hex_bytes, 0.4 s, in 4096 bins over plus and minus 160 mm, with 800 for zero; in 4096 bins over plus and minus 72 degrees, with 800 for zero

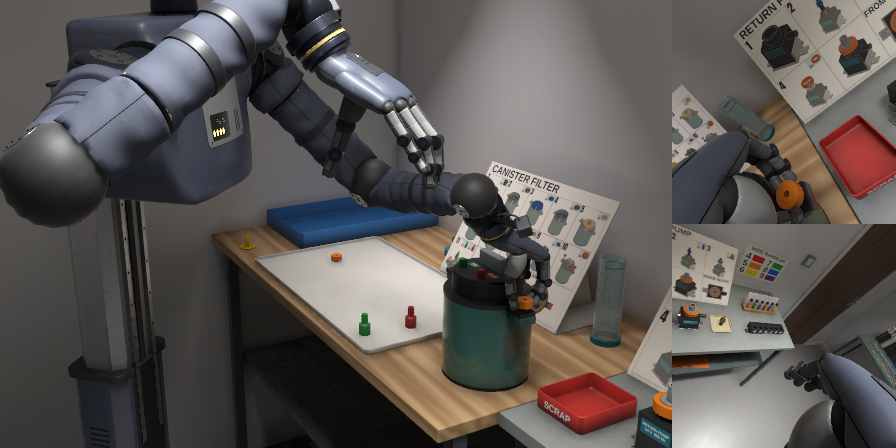R 47 217 864, 0 100 0, 95 0 -31, 96, tips 15 -12 123, 21 106 124, 4 106 125, -13 107 122, -28 104 102. L 315 541 1249, 0 100 0, -89 0 -45, 21, tips 14 -27 124, 23 -63 125, 6 -62 125, -10 -40 63, -21 -39 56. Base. Camera 1578, 0 31 95, 100 1 0

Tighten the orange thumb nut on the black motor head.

8008008008008008000008008008008008008008008008008008008008008008007FC7FE8018047FFBEBF1E8087D77F28018117F48018197F58018007DC7F87FE7DE800800800
